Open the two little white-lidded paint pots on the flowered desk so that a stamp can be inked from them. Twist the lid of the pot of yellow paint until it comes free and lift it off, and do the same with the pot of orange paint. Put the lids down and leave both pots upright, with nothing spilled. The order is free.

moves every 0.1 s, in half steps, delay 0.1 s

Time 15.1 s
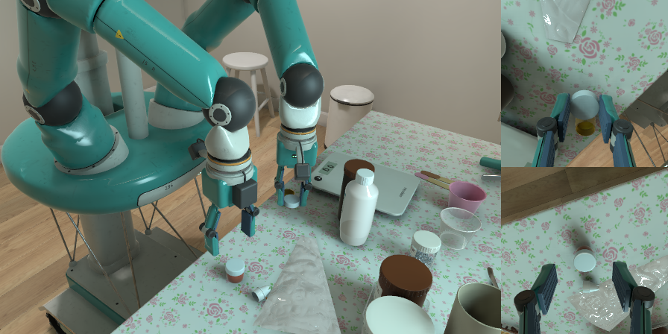C532 R494617381500600500576500565061e434524402 L522625419500600501400500501031e501535480

L501532490
L500520494
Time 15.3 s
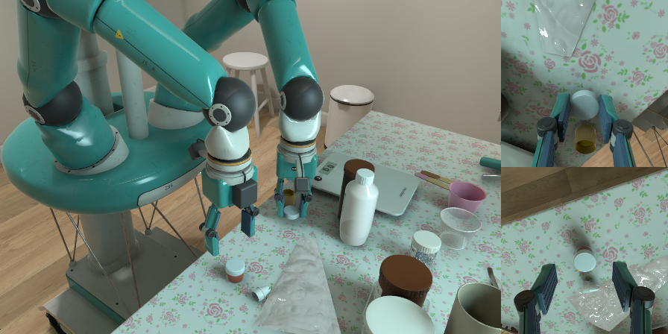C532 R494617381500600500576500565061e434524402 L522630417500600501400500501031e502538477

L499508499500500500517
hold
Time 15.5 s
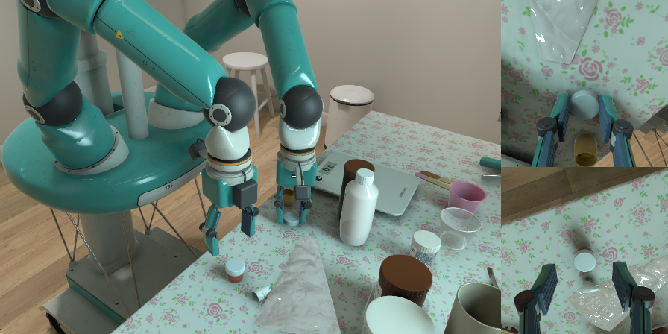C532 R494617381500600500576500565061e434524402 L522633416500600501400500501031e502540476

hold
hold
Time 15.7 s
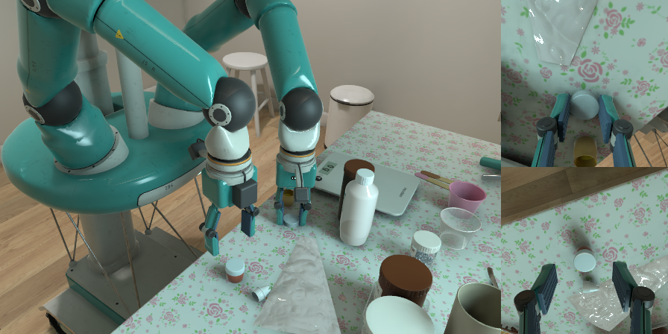C532 R494617381500600500576500565061e434524402 L522633416500600501400500501032e502540476

hold
hold
